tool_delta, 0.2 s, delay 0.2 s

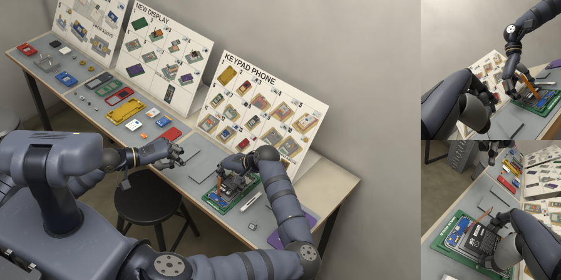R 69 1139 905, -2 100 1, -72 -2 69, 54, tips 15 13 124, 23 81 126, 6 82 125, -10 43 56, -22 42 51. L -85 1060 920, 68 71 21, -68 71 -20, 0, tips 21 -44 81, 18 -48 125, 6 -44 74, -10 -40 66, -22 -39 60. Base. Camera 1177, 0 72 69, 100 0 0

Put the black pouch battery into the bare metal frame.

R503499506500500500485t501509500i499495500m500497500r500500500l500500500 L500500500500500500500t500500500i500500500m500500500r500500500l500500500 B500500500
